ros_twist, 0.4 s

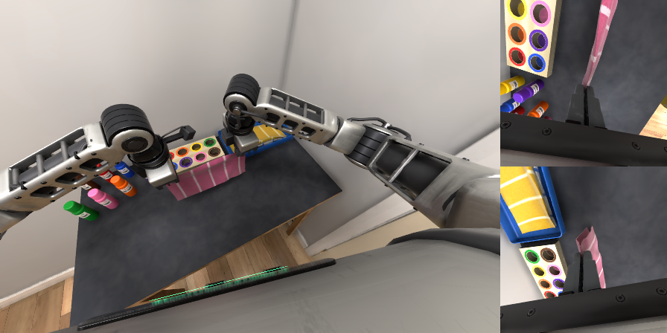R 441 -49 922, 18 5 -98, -94 -28 -19, 2. L 385 141 924, 18 4 -98, -94 -28 -18, 2. Base. Head -12 55. Camera 110 -15 1313, 56 -12 -82, -21 -98 0

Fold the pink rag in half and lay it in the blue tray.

right_twist: {linear: {x: 0.107, y: -0.004, z: 0.042}, angular: {x: 0.08, y: -0.24, z: -0.05}}
right_gripper: {position: 0.000}
left_twist: {linear: {x: 0.114, y: 0.000, z: 0.045}, angular: {x: 0.03, y: -0.25, z: -0.05}}
left_gripper: {position: 0.005}
cmd_vel: {linear: {x: 0.000, y: 0.000}, angular: {z: 0.000}}
head: {pan: 0.00, tilt: 0.00}
